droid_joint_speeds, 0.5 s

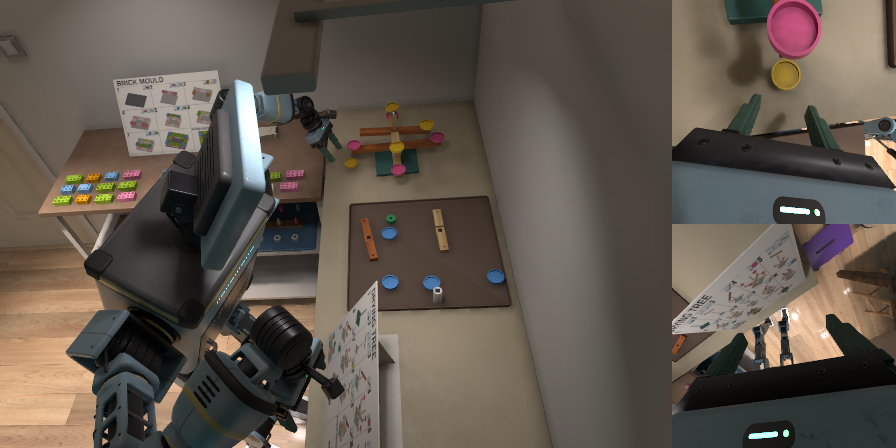R joints 143 43 -87 104 -63 106 -114, 431 -199 403, 0 0 -100, 0 -100 0, 110. L joints 107 135 -120 76 -40 49 -83, 25 759 57, 48 2 -87, 6 -100 1, 62. Torso joints 429. Base. Camera 727 -471 1274, -35 56 -75, 91 39 -12

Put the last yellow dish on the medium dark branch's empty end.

[0.00, 0.00, 0.00, 0.00, 0.00, 0.00, 0.00, 0.00, 0.01, 0.01, -0.04, 0.04, 0.00, -0.07, 0.04, 0.44, 0.000, 0.000, 0.000, 0.000]
